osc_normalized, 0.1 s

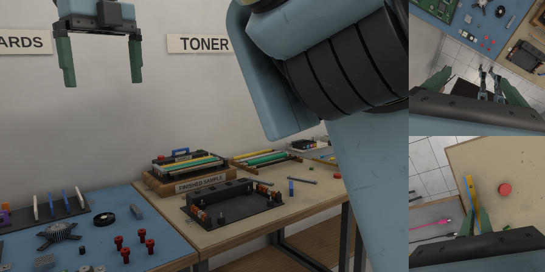R 317 -574 33, 0 0 -100, 29 96 0, 14. L 426 284 387, 0 0 -100, 0 -100 0, 110. Base. Camera -39 533 384, 68 -70 -21, -73 -69 -5

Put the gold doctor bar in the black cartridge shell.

[0.045, 0.131, 0.046, 0.001, -0.001, -0.080, 1.00, 0.000, 0.000, 0.000, 0.000, 0.000, 0.000, -1.00, 0.000, 0.000, 0.000]
